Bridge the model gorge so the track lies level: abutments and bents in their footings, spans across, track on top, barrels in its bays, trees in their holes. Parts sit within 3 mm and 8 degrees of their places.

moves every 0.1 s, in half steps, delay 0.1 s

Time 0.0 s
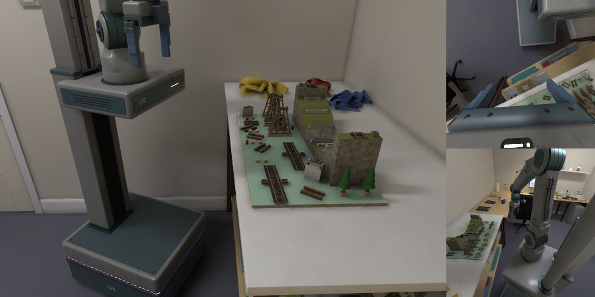C528 R460541440500600499539501592110e423439506

hold
B500500497
B500500491
B500500480
B500500469
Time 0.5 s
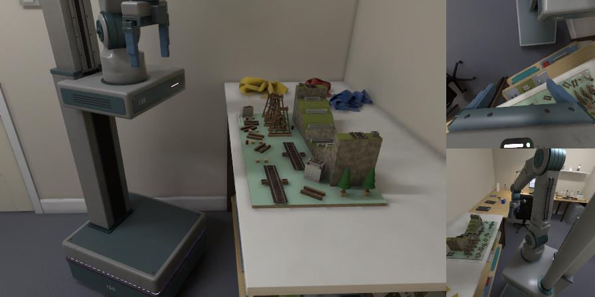C528 R458541439500600499541501591110e422439506

R499500498 B500500459
B500500451
B500500444
B500500437
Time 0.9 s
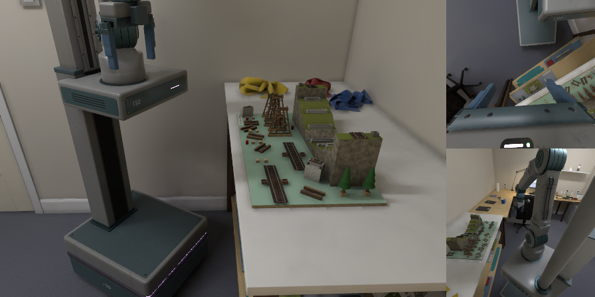C528 R446541432500600499552501585110e420439504

B500500430
B500500424
R497500500 B500500419
B500500416
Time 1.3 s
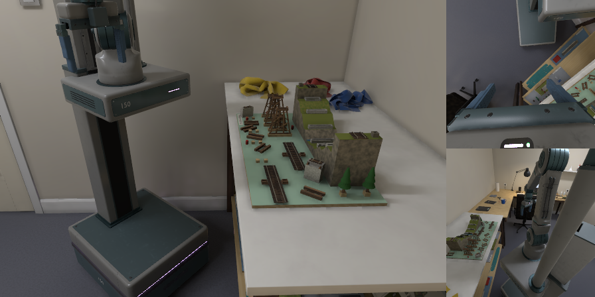C528 R426541425500600499569501573110e416439501

B500500414
B500500413
B500500413
B500500414
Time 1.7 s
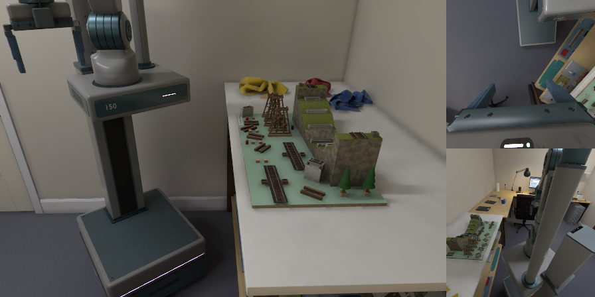C528 R402541422500600499584501554110e410439498

B500500417
B500500421
B500500426
B500500433
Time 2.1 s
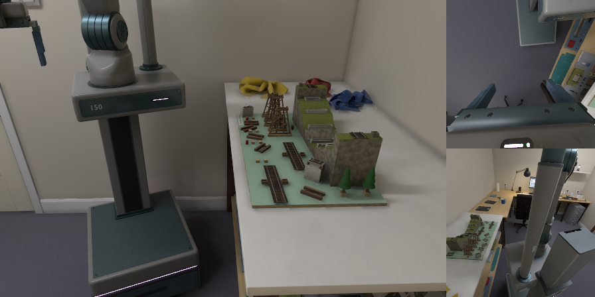C528 R379541425500600499594501533110e405439497

R502500499 B500500440
B500500448
B500500456
B500500465
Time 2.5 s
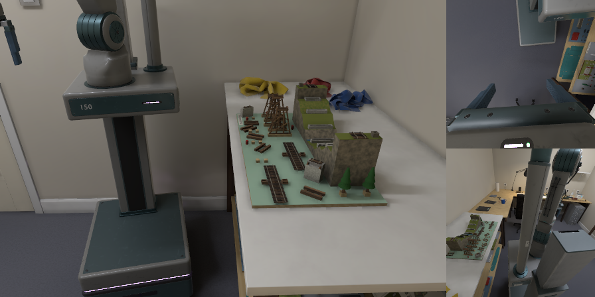C528 R365541430500600499598500518110e401439497

B500500475
B500500485
R503500500 B502500495
B509500500
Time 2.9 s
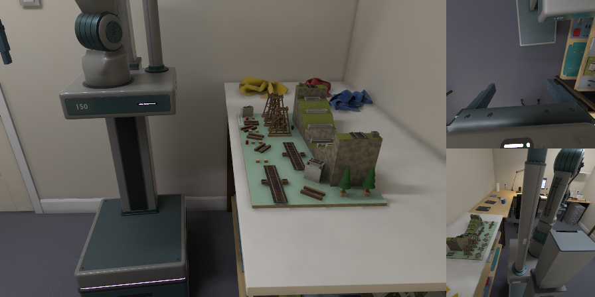C528 R360541432500600499599500513110e400439497

R502500499 B521500503
B535500503
B547500503
B557500503
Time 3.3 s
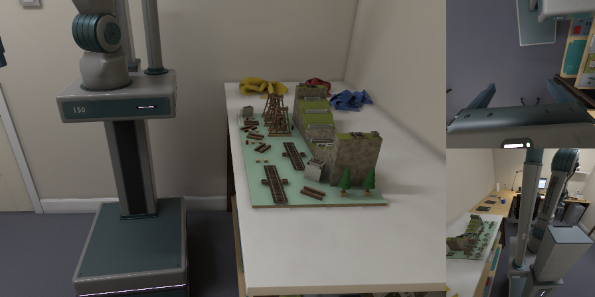C528 R363541419500600499599501514110e402439485

B563500504
B566500504
B566500504
B562500504
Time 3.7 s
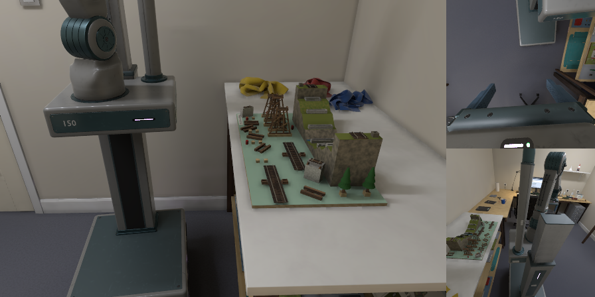C528 R367541392500600499599501514110e405439459

B555500504
B545500503
B534500502
B520500501
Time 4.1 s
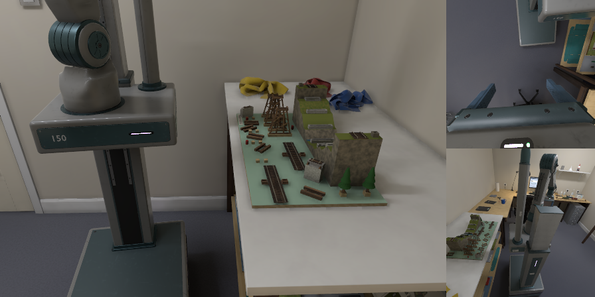C528 R371542372499600500599501515110e408439439

B507500501
B500500506
B499500514
B500500524
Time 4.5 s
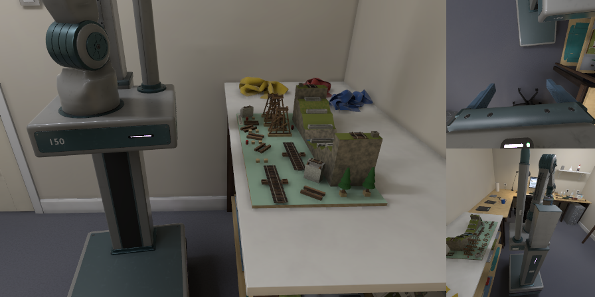C528 R372541371500600499599501517110e409439437

B500500533
B500500542
R503500500 B500500550
B500500557
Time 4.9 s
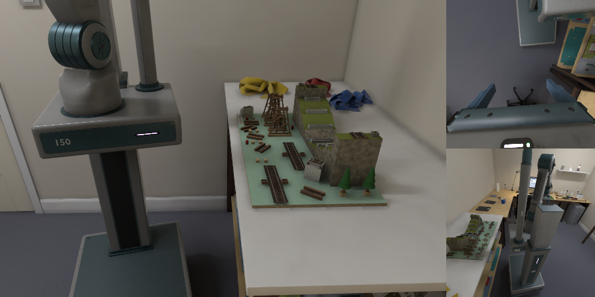C528 R383541367500600499596501528110e412439437

R502500499 B500500563
B500500569
B500500575
B500500580
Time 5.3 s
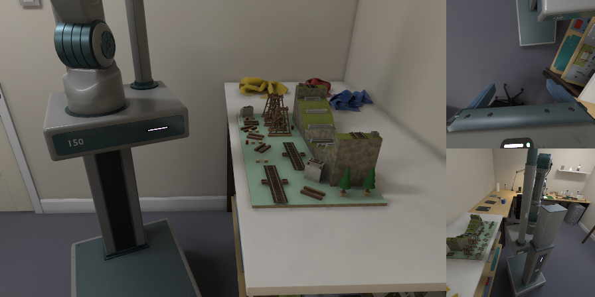C528 R402542363500600499589501546110e416439438

B500500584
B500500586
B500500588
B500500588
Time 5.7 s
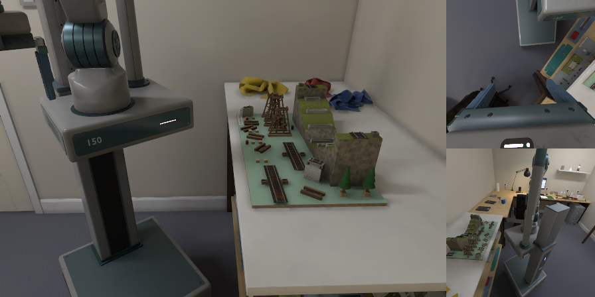C528 R426542363500600499575501566110e422439439

B500500589
B500500587
B500500585
B500500582
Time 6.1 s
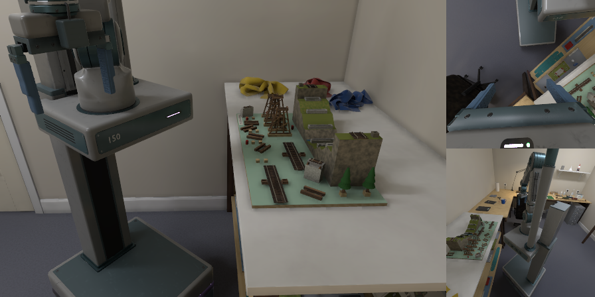C528 R450542370500600499557501582110e427439443

B500500578
B500500573
B501500567
B501500561
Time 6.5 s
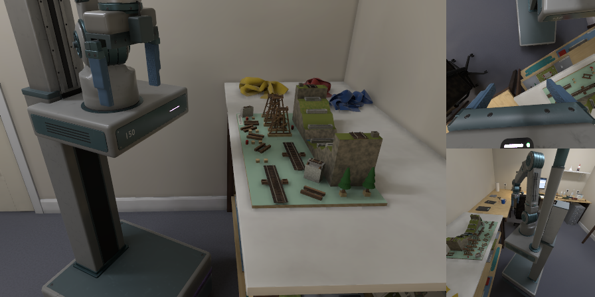C528 R468541380500600499538501592110e431439446

B500500553
B499500545
B500500537
B500500529
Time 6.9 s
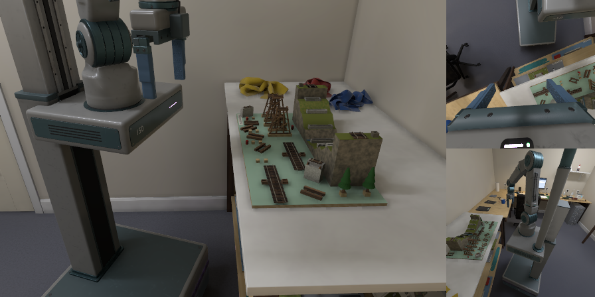C528 R479541388500600499526501597110e433439449

B500500520
R499500498 B500500510
hold
R499500498
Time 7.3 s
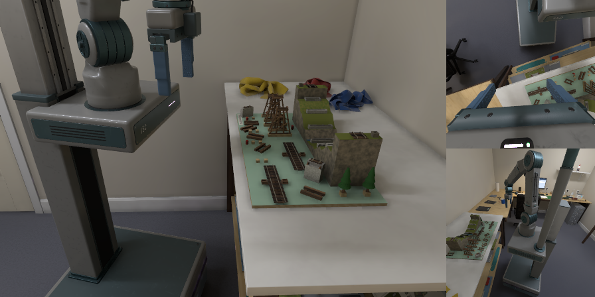C528 R482542391500600499522501598110e434439450

hold
hold
hold
hold
R504500502
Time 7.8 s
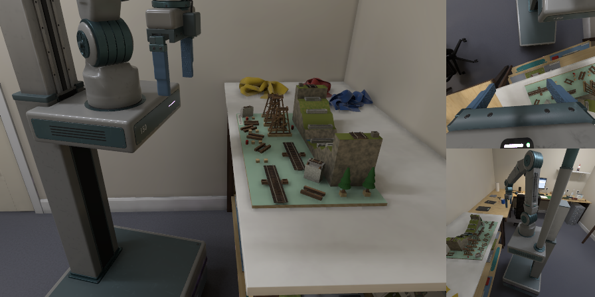C528 R481541391500600499522501598110e433439450

R526498507498496501500
R565498520498490504500
R610498540498486504500
R642500568498482504500
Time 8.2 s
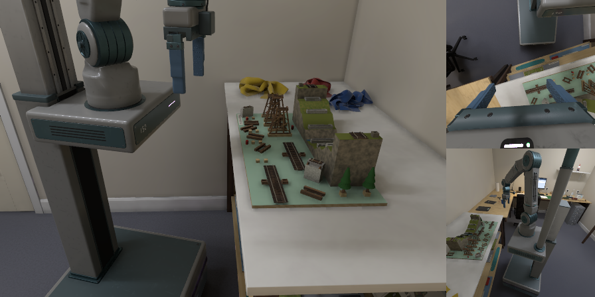C528 R494541395498600498516502599110e438439448

R660498597498478501500e564514474
R663498623500478500500e567518474
R647498634503480497500e563520480
R617496629505484496500e555518489
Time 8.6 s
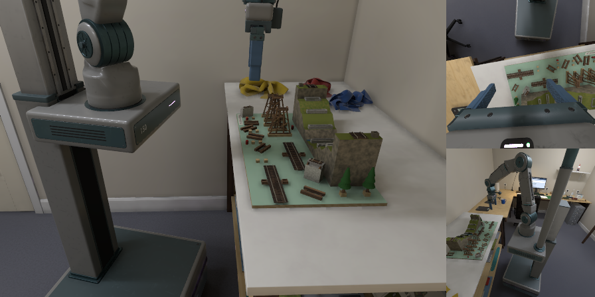C528 R526541418498600498502502600110e452443443

R580494605503488495500e539512494
R543496563
R517498525503498497500
hold
